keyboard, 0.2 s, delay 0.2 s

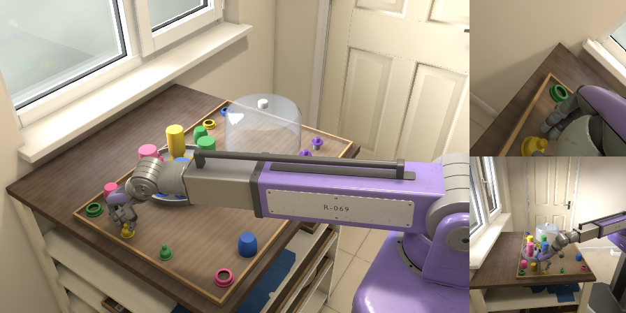R -299 808 787, 0 100 0, -81 0 58, 24, tips 15 28 122, 21 67 123, 4 67 123, -13 68 120, -27 70 108. Base. Camera 856, -2 61 79, 100 3 0

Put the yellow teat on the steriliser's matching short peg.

> x2 thumb 0 2 0 middle 0 -3 0 ring 0 -3 0 little 0 -3 0
